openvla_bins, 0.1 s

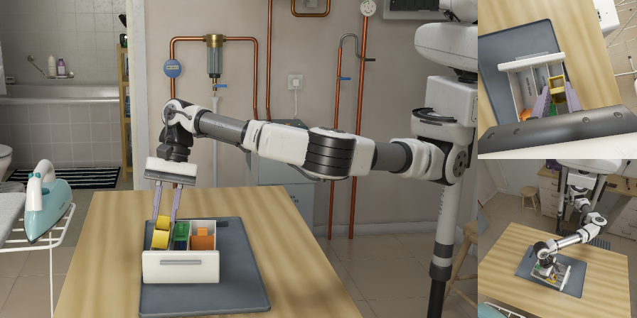R -162 123 1276, -15 99 -8, -98 -16 -8, 27. Camera 604, 1 -96 -28

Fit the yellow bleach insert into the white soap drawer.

127 130 129 124 129 123 52
